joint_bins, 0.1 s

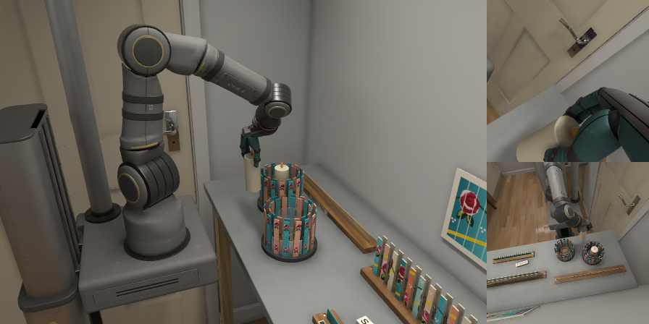R joints 55 -3 60 124 44 68 -115, 334 142 196, 0 0 -100, -17 98 0, 36, tips 13 13 104, 17 62 106, 3 63 105. Torso joints 586. Base. Camera 38 -751 634, 27 86 -43, 95 -30 -2

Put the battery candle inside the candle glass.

132 139 122 116 116 136 128 68 128 128 128 128 128 128 128 128 128 128 128 128 128
